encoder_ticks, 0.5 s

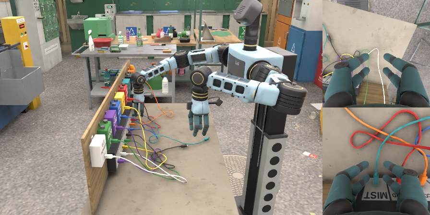R joints 75 40 -91 61 -96 75 123, 578 -308 915, 1 0 -100, 19 98 0, 30, tips 19 -23 131, 19 23 131, -19 23 131, -19 -24 131. L joints 110 80 -100 119 -83 96 130, 402 330 1115, 2 0 -100, 0 100 0, 30, tips 19 23 131, 19 -23 131, -19 -23 131, -19 24 131. Torso joints 785. Base. Camera 709 1304 1657, -15 -90 -40, -99 17 -1
2903,2506,1016,2748,961,2902,3446,30,19,-23,131,19,23,131,-19,23,131,-19,-24,131,3301,2955,914,3405,1105,3140,3522,30,19,23,131,19,-23,131,-19,-23,131,-19,24,131,785,0,0,2048

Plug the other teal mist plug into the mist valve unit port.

2968,2682,1033,3107,956,2991,3592,31,19,-24,131,19,23,132,-19,23,131,-19,-24,131,3301,2955,914,3405,1104,3140,3522,30,19,24,131,19,-23,131,-19,-23,131,-19,24,132,785,0,0,2048
